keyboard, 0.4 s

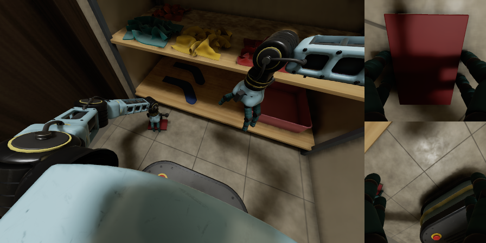R 200 365 266, 0 100 0, 48 0 -87, 112, tips 18 -66 131, 19 66 131, -19 66 131, -19 -66 131. L -176 752 445, 0 100 0, -4 0 -100, 89, tips 19 53 132, 19 -52 132, -19 -52 132, -19 52 132. Base. Head 22 58. Camera 767, 0 85 53, 100 0 0

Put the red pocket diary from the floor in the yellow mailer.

L> f1 z10 middle 0 -2 0 ring 0 1 0
